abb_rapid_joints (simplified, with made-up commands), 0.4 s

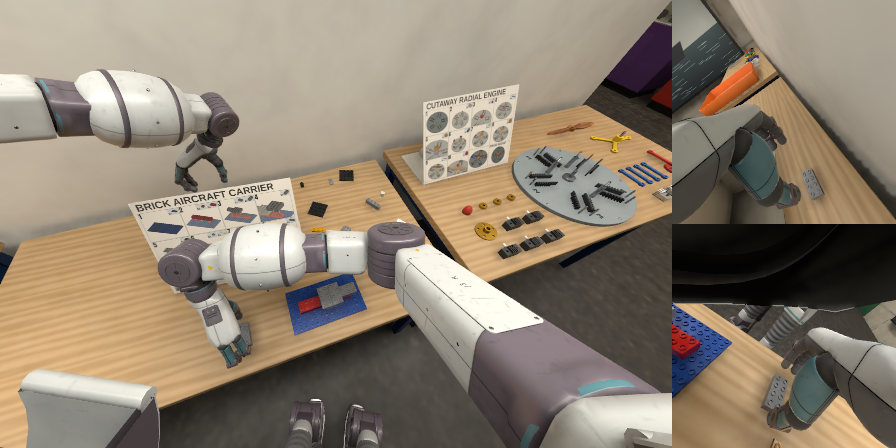R joints 68 -11 -97 88 -91 100 76, 247 279 49, 1 0 -100, -88 -48 0, 74, tips 22 10 153, 30 105 154, 6 105 154. L joints 109 53 -119 88 75 -96 152, 668 502 173, 0 0 -100, 42 -91 0, 75, tips 21 -10 153, 30 -106 154, 5 -106 154. Torso joints 530. Base. Camera 148 9 735, 58 7 -81, 12 -99 0
T_ROB_R: MoveAbsJ [67.8,-11.1,-97.4,88.0,-91.3,99.8,76.4], v10, fine, tool0;
T_ROB_R: g_MoveTo 74.4;
T_ROB_R: Set_thumb [21.5,10.3,153.2];
T_ROB_R: Set_index [30.2,105.2,154.5];
T_ROB_R: Set_middle [5.6,105.1,154.0];
T_ROB_L: MoveAbsJ [109.5,53.4,-119.3,88.4,74.9,-96.4,151.6], v10, fine, tool0;
T_ROB_L: g_MoveTo 75.1;
T_ROB_L: Set_thumb [21.1,-10.4,152.9];
T_ROB_L: Set_index [30.1,-105.8,154.3];
T_ROB_L: Set_middle [5.5,-105.9,154.2];
Set_torso [529.5];
Set_base [0.0,0.0,0.0];

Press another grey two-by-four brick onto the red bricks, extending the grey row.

T_ROB_R: MoveAbsJ [65.6,-10.8,-97.3,86.2,-94.0,100.2,74.6], v60, fine, tool0;
T_ROB_R: g_MoveTo 69.6;
T_ROB_R: Set_thumb [21.5,14.8,153.2];
T_ROB_R: Set_index [30.2,101.7,154.5];
T_ROB_R: Set_middle [5.6,102.1,154.0];
T_ROB_L: MoveAbsJ [109.7,53.5,-119.3,88.5,74.9,-96.5,151.7], v10, fine, tool0;
T_ROB_L: g_MoveTo 75.3;
T_ROB_L: Set_thumb [21.1,-10.1,152.9];
T_ROB_L: Set_index [30.1,-105.4,154.3];
T_ROB_L: Set_middle [5.5,-105.4,154.3];
Set_torso [528.6];
Set_base [0.1,0.0,0.0];
